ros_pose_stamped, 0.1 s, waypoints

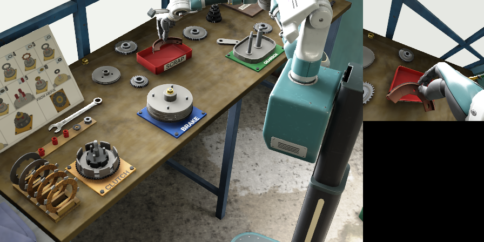R 648 -357 988, 0 0 -100, 75 -66 0, 0, tips 15 39 124, 24 53 126, 6 53 125, -10 43 56, -22 42 50. Base. Camera -76 1145 2044, 29 -69 -67, -91 -42 3
pose: {position: {x: 0.6480, y: -0.3574, z: 0.9876}, orientation: {x: -0.910, y: -0.414, z: 0.002, w: 0.001}}
gripper: {position: 0.0000}
thumb: {thumb_x: 0.0153, thumb_y: 0.0394, thumb_z: 0.1238}
index: {index_x: 0.0236, index_y: 0.0527, index_z: 0.1258}
middle: {middle_x: 0.0063, middle_y: 0.0531, middle_z: 0.1250}
ring: {ring_x: -0.0102, ring_y: 0.0433, ring_z: 0.0556}
little: {little_x: -0.0220, little_y: 0.0419, little_z: 0.0504}
base: {forward: 0.0000, left: 0.0000, turn_left: 0.000}

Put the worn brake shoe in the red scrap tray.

pose: {position: {x: 0.6613, y: -0.3923, z: 0.9803}, orientation: {x: -0.915, y: -0.403, z: 0.003, w: -0.002}}
gripper: {position: 0.0007}
thumb: {thumb_x: 0.0238, thumb_y: 0.0870, thumb_z: 0.0893}
index: {index_x: 0.0157, index_y: 0.0244, index_z: 0.1091}
middle: {middle_x: 0.0033, middle_y: 0.0280, middle_z: 0.1081}
ring: {ring_x: -0.0103, ring_y: 0.0436, ring_z: 0.0553}
little: {little_x: -0.0216, little_y: 0.0419, little_z: 0.0504}
base: {forward: 0.0000, left: -0.0002, turn_left: 0.000}
